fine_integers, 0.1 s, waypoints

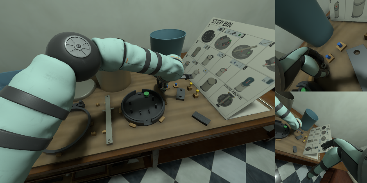R 418 -209 1165, 0 0 -100, 100 0 0, 81, tips 13 -10 103, 18 89 104, 3 90 105. L 694 37 824, 0 0 -100, -91 -41 0, 30, tips 13 -17 105, 18 -60 105, 3 -60 105. Base. Camera 257 23 1202, 70 24 -67, 25 -96 -9
41830,-20897,116512,-22198,-22201,7,8060,1259,-1032,10331,1784,8896,10429,337,8961,10529,69352,3677,82408,26349,-17081,-44,3022,1257,-1749,10453,1769,-6044,10507,331,-6019,10510,0,0,0

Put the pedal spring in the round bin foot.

41832,-20858,116543,-22207,-22209,6,8060,1258,-1031,10331,1785,8896,10429,337,8960,10529,69290,3695,82401,26347,-17137,-58,2481,1278,-2272,10454,1779,-5663,10511,329,-5599,10510,2,1,0
